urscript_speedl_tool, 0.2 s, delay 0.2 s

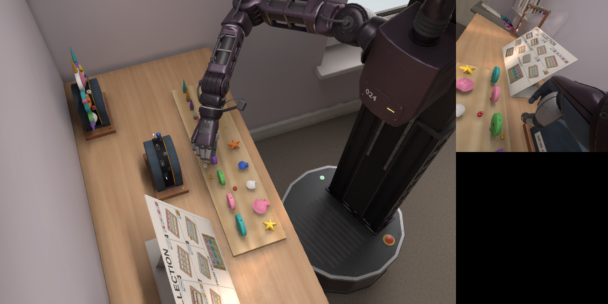R -45 1068 667, 4 98 -21, -33 -19 -93, 11, tips 12 22 104, 13 56 105, 5 37 62, -9 34 56, -18 33 50. Base. Camera 1215, 0 84 54, 100 0 0

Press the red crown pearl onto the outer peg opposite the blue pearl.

speedl(in_tool([0.119, 0.008, 0.103, 0.07, -0.36, -0.59]), a=5)
rq_move(219)
set_thumb([0.000, 0.000, 0.000])
set_index([0.000, 0.000, 0.000])
set_middle([0.000, 0.000, 0.000])
set_ring([0.000, 0.000, 0.000])
set_little([0.000, 0.000, 0.000])
set_base([0.000, 0.000, 0.00])
